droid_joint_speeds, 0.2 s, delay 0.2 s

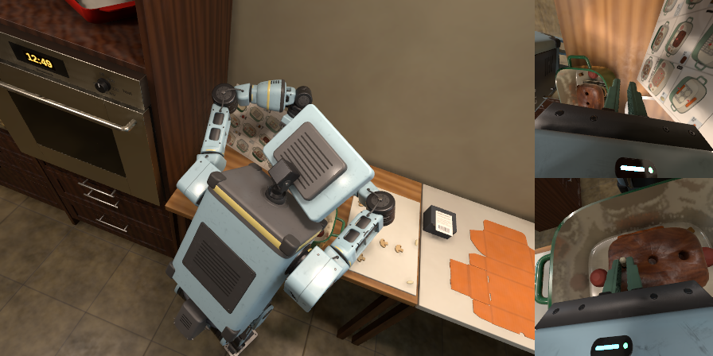R joints 131 7 -112 90 141 -99 51, 345 -43 960, -66 -28 -70, -39 92 0, 11. L joints 147 40 -102 91 126 -110 -28, 457 236 1114, -31 5 -95, 94 16 -30, 15. Torso joints 400. Base. Camera -431 -294 2081, 54 34 -77, 67 -73 15

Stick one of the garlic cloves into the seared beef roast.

[0.00, 0.00, 0.00, 0.00, 0.00, 0.00, 0.00, 0.78, 0.00, 0.00, 0.00, 0.00, 0.00, 0.00, 0.00, 0.87, 0.000, 0.000, 0.000, 0.00]
